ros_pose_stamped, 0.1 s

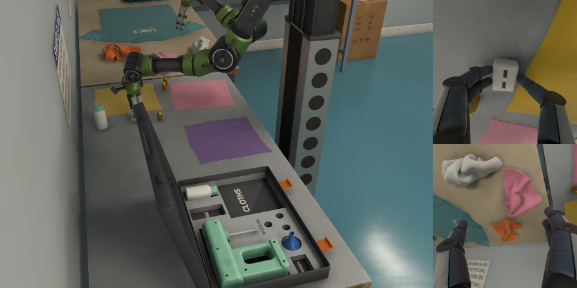R 278 -549 243, 18 -29 -94, 36 91 -21, 126, tips 0 -75 146, 12 74 147, -12 74 147. L 552 -86 31, 0 0 -100, 27 -96 0, 40, tips 0 29 145, 12 -28 147, -12 -28 147. Base. Camera 563 1454 884, -18 -81 -56, -98 22 0
right_pose: {position: {x: 0.2780, y: -0.5494, z: 0.2426}, orientation: {x: 0.169, y: 0.971, z: -0.127, w: 0.115}}
right_gripper: {position: 0.1261}
right_thumb: {thumb_x: 0.0000, thumb_y: -0.0749, thumb_z: 0.1456}
right_index: {index_x: 0.0115, index_y: 0.0736, index_z: 0.1467}
right_middle: {middle_x: -0.0115, middle_y: 0.0737, middle_z: 0.1467}
left_pose: {position: {x: 0.5525, y: -0.0863, z: 0.0315}, orientation: {x: 0.991, y: 0.136, z: -0.002, w: 0.002}}
left_gripper: {position: 0.0399}
left_thumb: {thumb_x: 0.0000, thumb_y: 0.0289, thumb_z: 0.1455}
left_index: {index_x: 0.0115, index_y: -0.0280, index_z: 0.1467}
left_middle: {middle_x: -0.0115, middle_y: -0.0282, middle_z: 0.1468}
base: {forward: 0.0000, left: 0.0000, turn_left: 0.000}

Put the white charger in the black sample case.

left_gripper: {position: 0.0212}
left_thumb: {thumb_x: 0.0000, thumb_y: 0.0180, thumb_z: 0.1428}
left_index: {index_x: 0.0115, index_y: -0.0192, index_z: 0.1446}
left_middle: {middle_x: -0.0115, middle_y: -0.0194, middle_z: 0.1446}
